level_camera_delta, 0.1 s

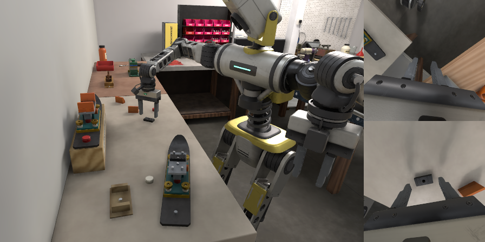R -145 476 1092, -1 100 -1, -93 0 38, 70. L 265 298 402, 1 100 1, 75 0 -66, 34. Base. Camera 514, 1 42 91, 100 -3 0

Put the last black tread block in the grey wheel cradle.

R501510498501501500500 L500500500 B500500500
